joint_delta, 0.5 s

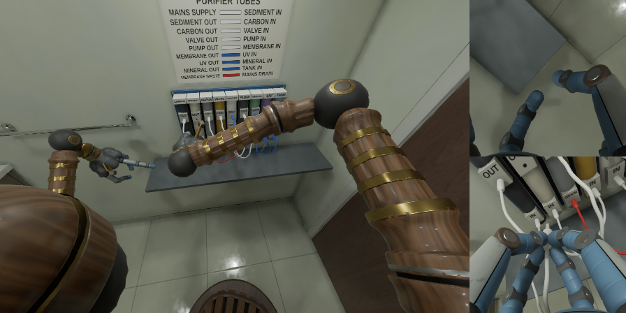R joints -11 106 -110 109 37 -81 -84, 599 344 1128, 81 34 -48, -31 -44 -84, 8, tips 0 -13 178, 13 0 178, 0 15 178, -15 0 178. L joints 99 44 -56 112 61 -112 6, 470 671 979, 33 -13 -94, -91 -32 -27, 24, tips 0 22 179, 146 0 158, 0 -22 179, -146 0 157. Torso joints 338. Base. Head 15 44. Camera 114 27 1586, 69 19 -70, 26 -97 0

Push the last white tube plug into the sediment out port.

R526529464399457689324492t500518488i473500480m500472481r527500481 Lt500500500i500500500m500499500r501500500 E499500
